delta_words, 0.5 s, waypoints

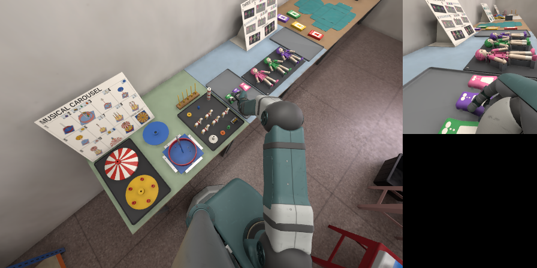R 206 765 610, -49 72 49, 73 2 69, 37, tips 15 11 124, 15 82 125, 7 44 74. Base. Head 53 66. Camera 1601, 0 91 41, 100 0 0

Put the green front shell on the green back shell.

R down 20 tipaway 0 close 1t500500500i500500500m500500500 B500500500 E500500
